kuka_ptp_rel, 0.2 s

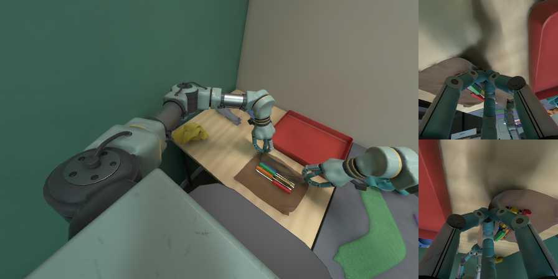R joints 74 36 -85 94 -117 80 53, 531 -105 55, 4 35 -93, -94 34 9, 3, tips 0 -7 148, 6 6 147, -11 6 145. L joints 75 33 -84 87 -114 83 31, 543 94 56, 0 -36 -93, 100 4 -1, 0, tips 0 2 147, 5 -9 146, -10 -2 144. Torso joints 362. Base. Camera 86 49 591, 49 41 -77, 64 -77 0

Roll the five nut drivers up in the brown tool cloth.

R: PTP_REL {A1 -0.81, A2 1.44, A3 0.95, A4 0.55, A5 2.82, A6 -2.10, A7 -8.01}
R: GRIP(0.0)
L: PTP_REL {A1 -0.70, A2 1.18, A3 0.89, A4 0.22, A5 2.83, A6 -1.32, A7 -7.89}
